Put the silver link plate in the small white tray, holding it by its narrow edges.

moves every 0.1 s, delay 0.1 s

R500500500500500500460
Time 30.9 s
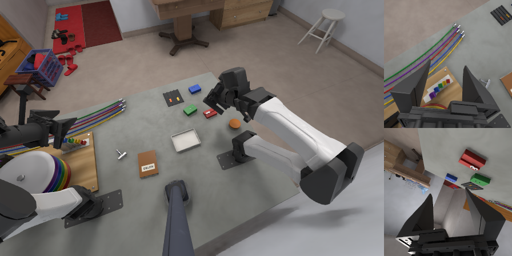C559 R531630368471564571449553432075 L382617335514574566593514465075

R497500501497496498460
R494499502492490494460
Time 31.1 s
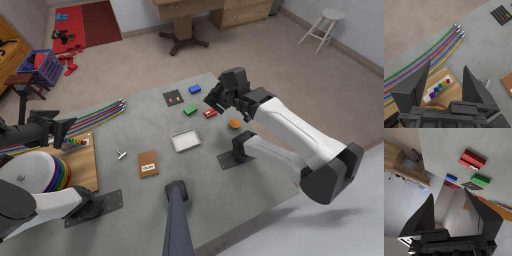C559 R531630368471564571450553432059 L382617335514574566593514465075

R489499504487482490476
R486504506482476488500
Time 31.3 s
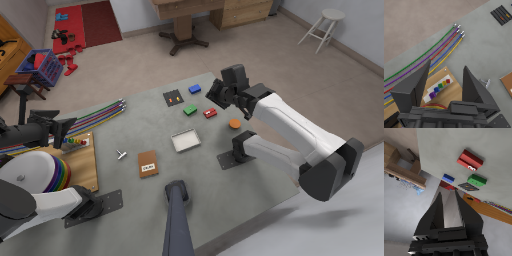C559 R530630368469570565458551425024 L382617335514574566593514465075

R485511506480471488500
R487517503478468489500
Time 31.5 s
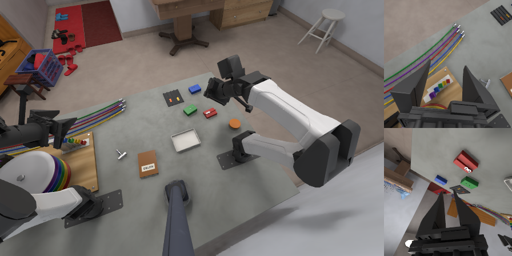C559 R527631370466579550475544414024 L382617335514574566593514465075

R489522500478467490500
R491523498478466493500
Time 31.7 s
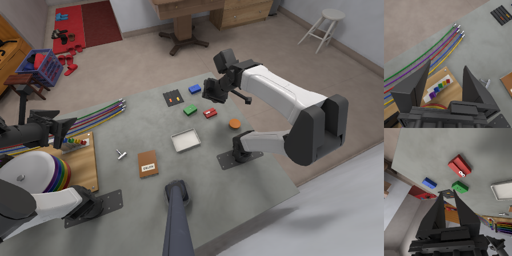C559 R525635370463588530497531405024 L382617335514574566593514465075

R493521498480467496500
R494517498481470499500
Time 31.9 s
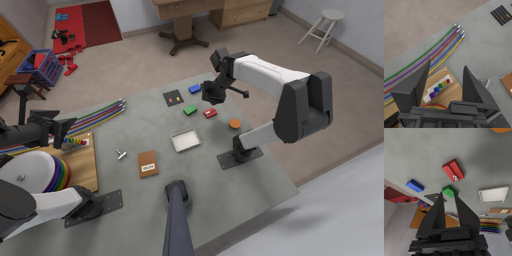C559 R523639369463592509520517404024 L382617335514574566593514465075

R496514498485476500500
R498512499490484501500
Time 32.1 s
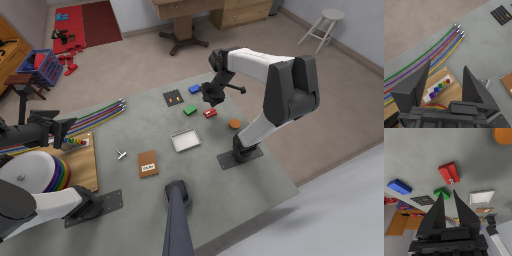C559 R522642369464593491538506408024 L382617335514574566593514465075

R499509499495491501500
R499504501
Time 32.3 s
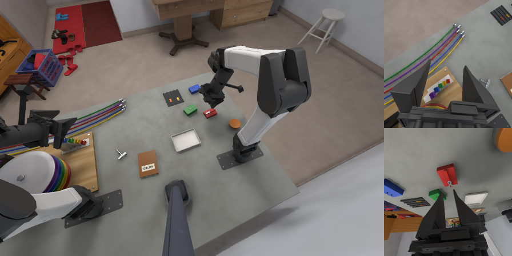C559 R522645368465592482546501411024 L382617335514574566593514465075

hold
hold
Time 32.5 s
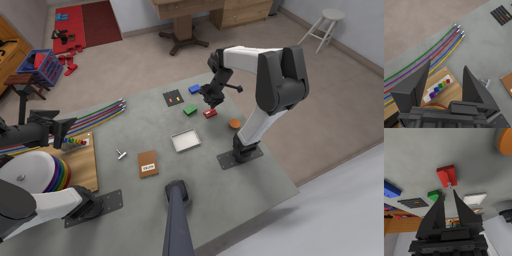C559 R522645368465592481548500412024 L382617335514574566593514465075

R499501500
R496506497500499499500
R493513493500498499500
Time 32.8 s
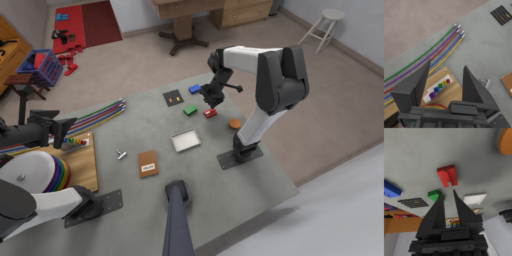C559 R521645368465592481549501413024 L382617335514574566593514465075

R492517490499497498500
R494517491499497498500
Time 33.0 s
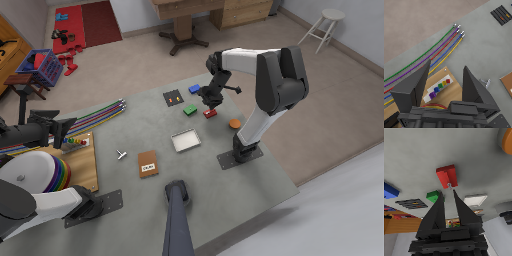C559 R520648367466592481550500413024 L382617335514574566593514465075

R497515495
R499513497
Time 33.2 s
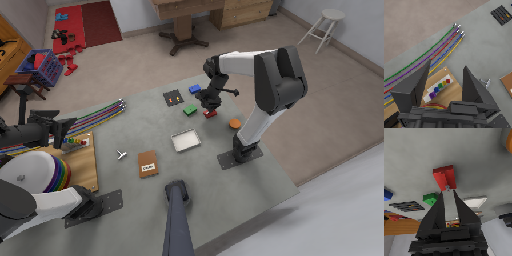C559 R519651366467592480552499414024 L382617335514574566593514465075

R500510498
R500508499
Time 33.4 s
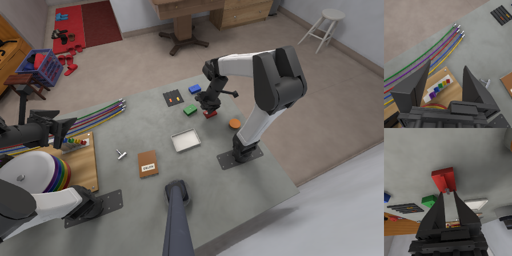C559 R519653365467592480552499414024 L382617335514574566593514465075

hold
hold
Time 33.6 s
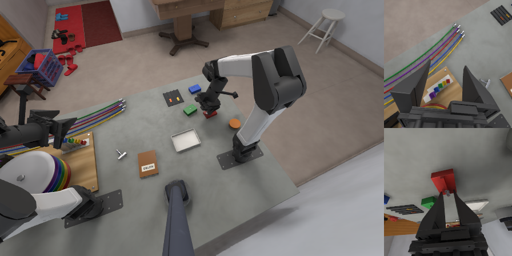C559 R518654365467592480552500414024 L382617335514574566593514465075

hold
R501502499499500500497
hold
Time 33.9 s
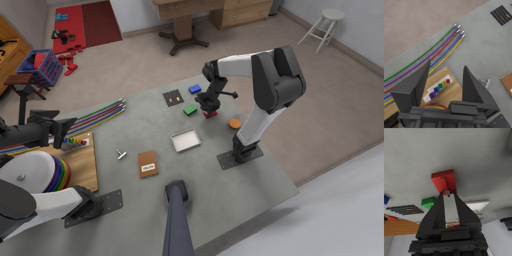C559 R518654365467592480552500414024 L382617335514574566593514465075

R500502499500499500497
hold
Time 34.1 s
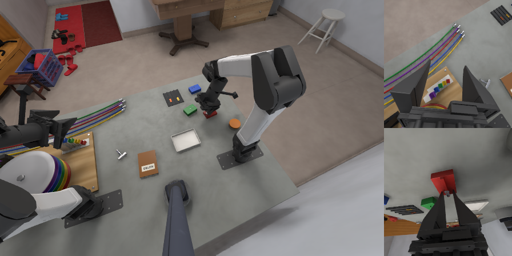C559 R519654365467592479551499414021 L382617335514574566593514465075

R500502500500500500497
hold
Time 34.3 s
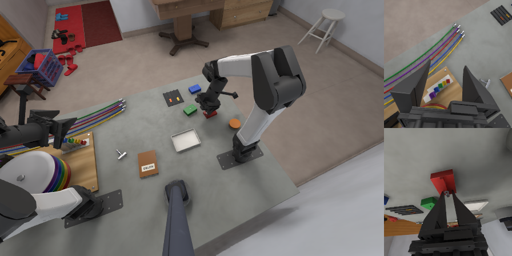C559 R519654365467592479552499415018 L382617335514574566593514465075

R500502500500500500497
hold
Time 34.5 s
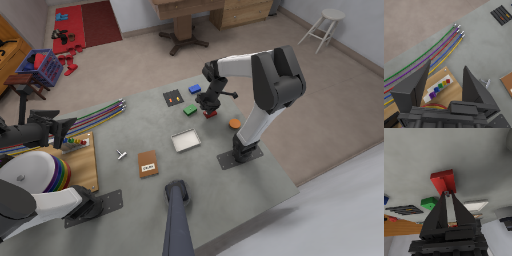C559 R519654365467592479552499414015 L382617335514574566593514465075

R500502500500500500497
hold
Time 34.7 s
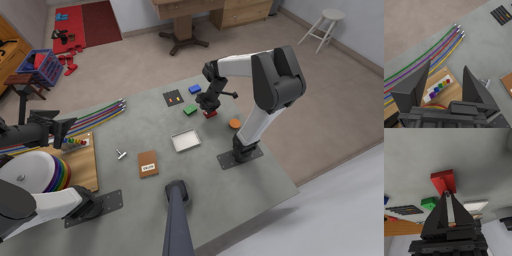C559 R519654365467592479552499414012 L382617335514574566593514465075

R501502500500500500497
hold
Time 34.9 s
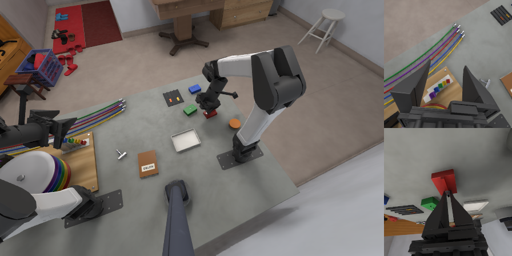C559 R519654365467592479552499414010 L382617335514574566593514465075

hold
hold
R500502499
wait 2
R500497500
R500493500
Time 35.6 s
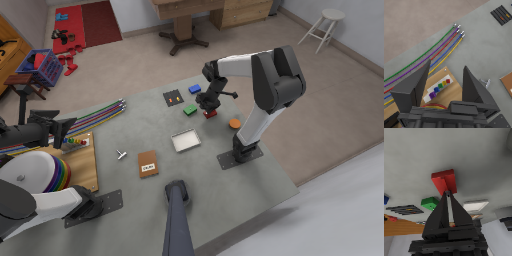C559 R519654365467592479552499414009 L382617335514574566593514465075

R501487501501500500500
R499483501
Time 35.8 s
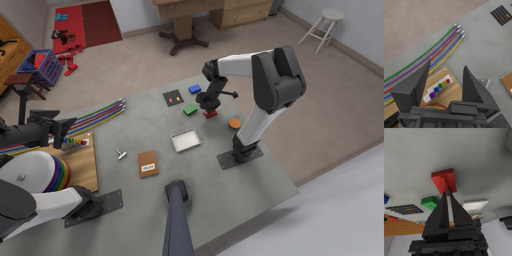C559 R519653365467592479552499414009 L382617335514574566593514465075

R495479497
R490478490500502500500
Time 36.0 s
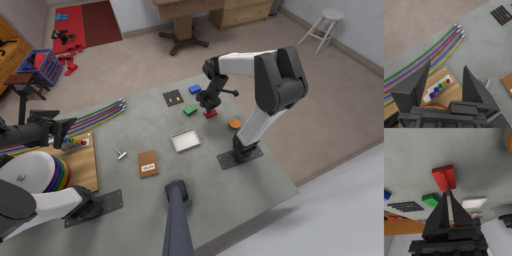C559 R519649365467592480552500414009 L382617335514574566593514465075

R481478477500503500500
R473480466500504501500
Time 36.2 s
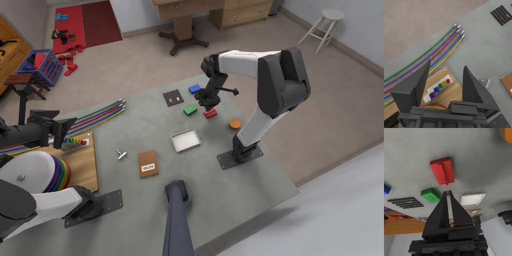C559 R516646363467592480551499414009 L382617335514574566593514465075

R468486458500504501500
R468494452499504500500
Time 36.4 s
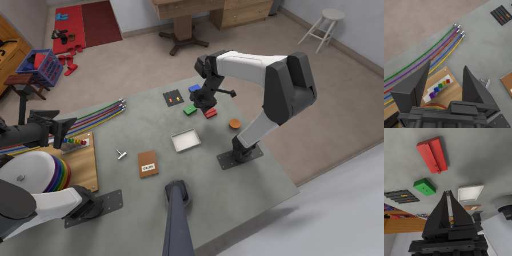C559 R511642356466592481549501413009 L382617335514574566593514465075

R468500451499504500500
R469504453500504500500
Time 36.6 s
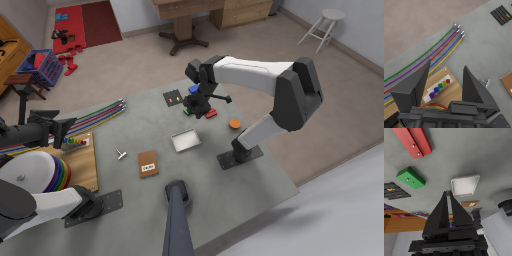C559 R504641347465592481547500412009 L382617335514574566593514465075

R472508459500504500500
R477512465500504500500
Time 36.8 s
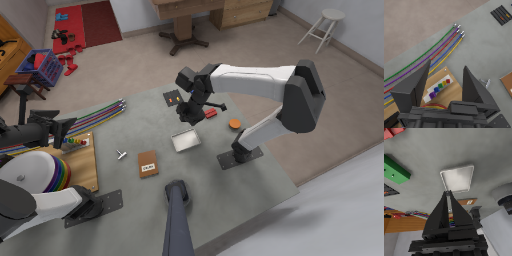C559 R498642339464592482545500411009 L382617335514574566593514465075

R481515473
R486516479500503500500
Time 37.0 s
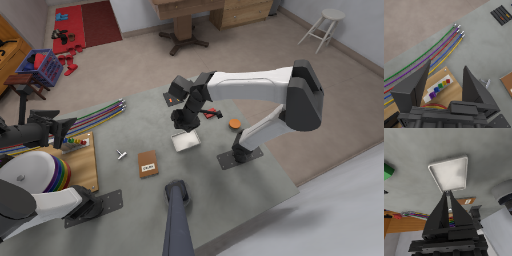C559 R494644333464592483543500410009 L382617335514574566593514465075

R491516487
R495514492
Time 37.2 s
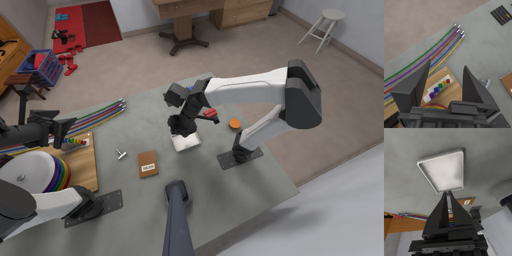C559 R492647329463591484541500409009 L382617335514574566593514465075

R498510496
R499505498
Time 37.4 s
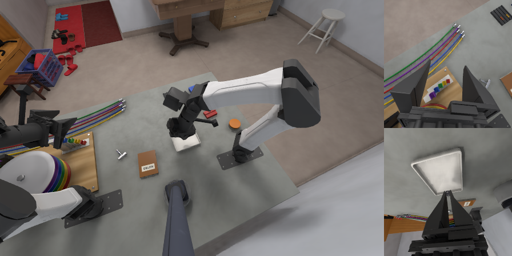C559 R491649328463591484541500409009 L382617335514574566593514465075

hold
hold
R501509501
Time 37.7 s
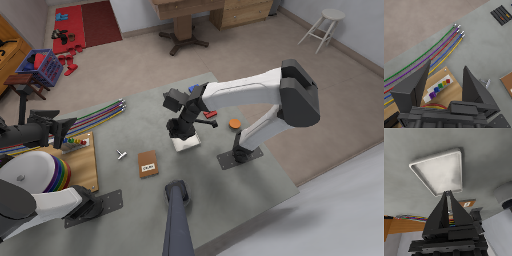C559 R491650328463591484541500409009 L382617335514574566593514465075

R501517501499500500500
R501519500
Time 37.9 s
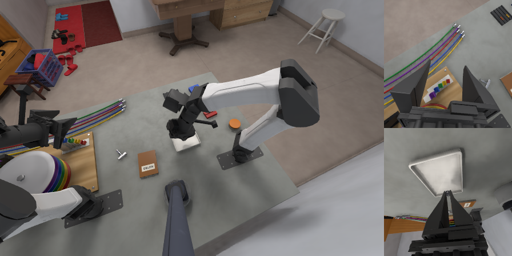C559 R491651328463591484541500409009 L382617335514574566593514465075

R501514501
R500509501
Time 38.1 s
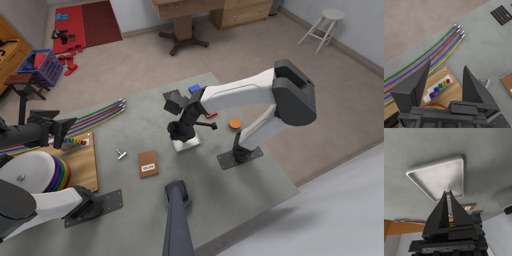C559 R491655328463591483541499409009 L382617335514574566593514465075

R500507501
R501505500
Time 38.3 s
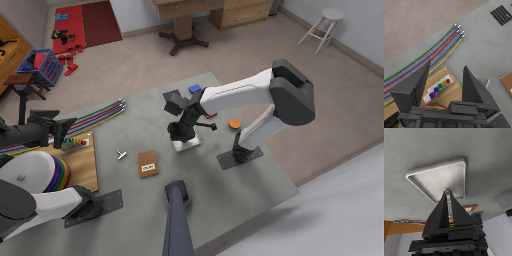C559 R491656328463591483541500409009 L382617335514574566593514465075

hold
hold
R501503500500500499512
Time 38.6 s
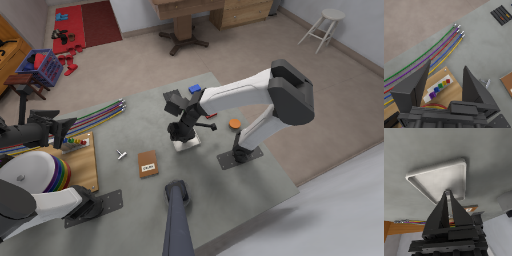C559 R491656328463591483541500409009 L382617335514574566593514465075

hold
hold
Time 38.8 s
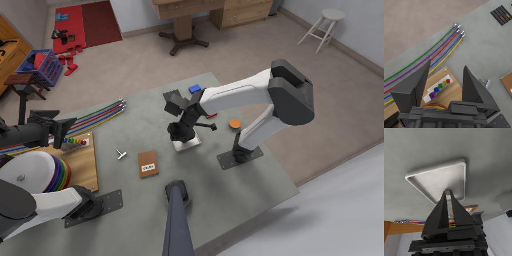C559 R490656328463591483541500409021 L382617335514574566593514465075

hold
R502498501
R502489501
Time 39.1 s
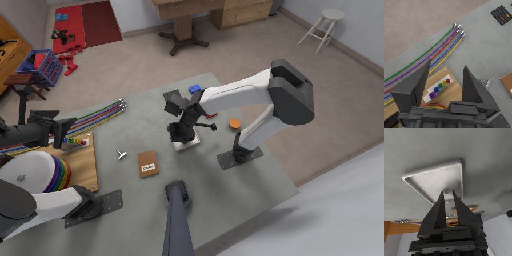C559 R490656328463591483541500409021 L382617335514574566593514465075

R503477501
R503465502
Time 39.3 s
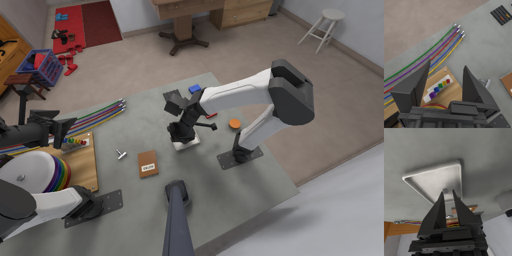C559 R491655328464592483541499409021 L382617335514574566593514465075

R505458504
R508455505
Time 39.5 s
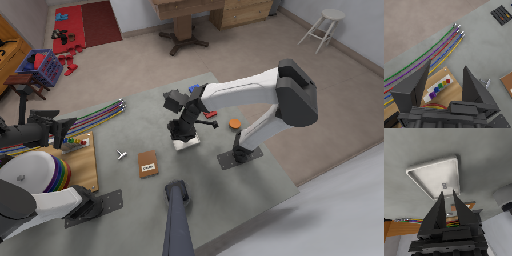C559 R492650328464592483541499409021 L382617335514574566593514465075

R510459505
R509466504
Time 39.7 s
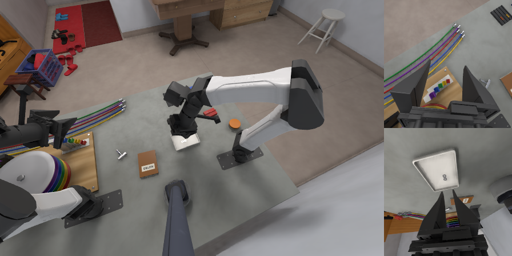C559 R493642329464592483541499409021 L382617335514574566593514465075

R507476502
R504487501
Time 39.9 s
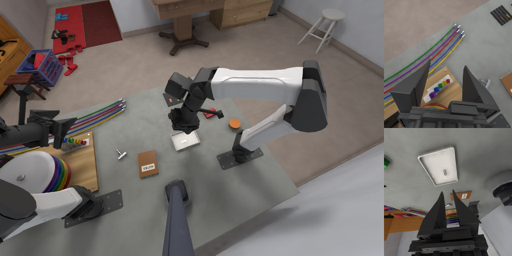C559 R495635330464592483541499409021 L382617335514574566593514465075

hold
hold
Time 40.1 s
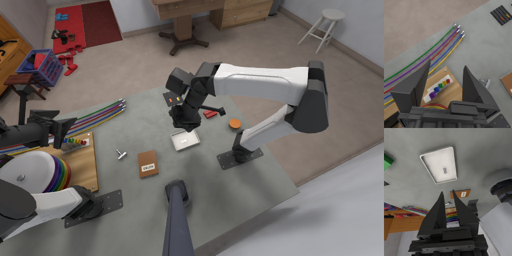C559 R496632330464592483541499409021 L382617335514574566593514465075

hold
hold
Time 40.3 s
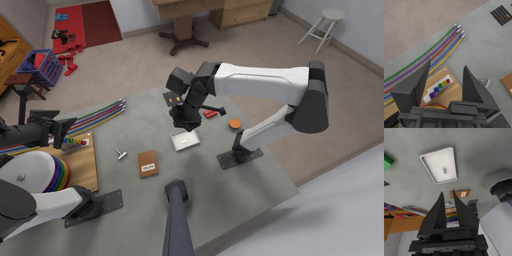C559 R496632330464592483541499409021 L382617335514574566593514465075

hold
hold
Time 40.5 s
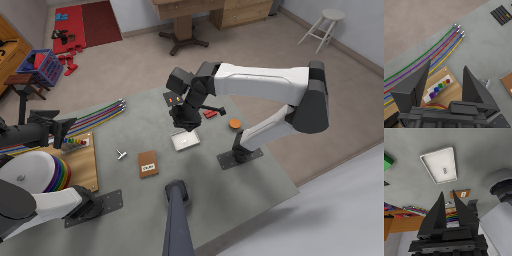C559 R496632330464592483541499409021 L382617335514574566593514465075

hold
hold
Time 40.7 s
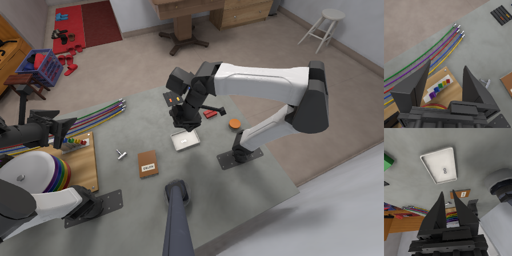C559 R496632330464592483541499409021 L382617335514574566593514465075

hold
hold
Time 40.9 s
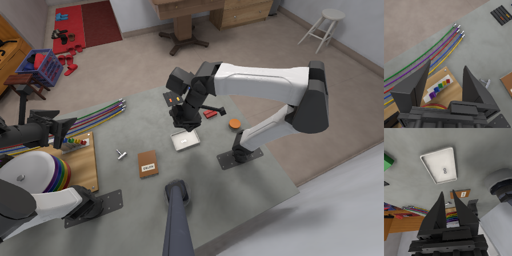C559 R496632330464592483541499409021 L382617335514574566593514465075

done
